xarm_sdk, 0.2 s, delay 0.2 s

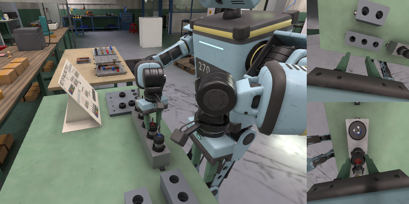R 398 81 973, 0 1 -100, 98 20 0, 41. L 378 401 1058, 0 0 -100, -1 -100 0, 46. Base. Camera 592 655 1413, -28 -83 -48, -95 32 1
right.set_servo_cartesian([398.1, 81.2, 973.3, 179.9, -0.3, 101.8])
right.set_gripper_position(318)
left.set_servo_cartesian([377.7, 401.2, 1057.7, -180.0, 0.1, -0.6])
left.set_gripper_position(358)
base.move(0.0, 0.0, 0.0)

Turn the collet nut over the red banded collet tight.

right.set_servo_cartesian([398.2, 81.1, 973.4, 179.9, -0.5, 99.6])
right.set_gripper_position(242)
left.set_servo_cartesian([377.8, 401.1, 1057.5, -179.9, 0.0, -0.6])
base.move(-0.2, 0.0, 0.0)
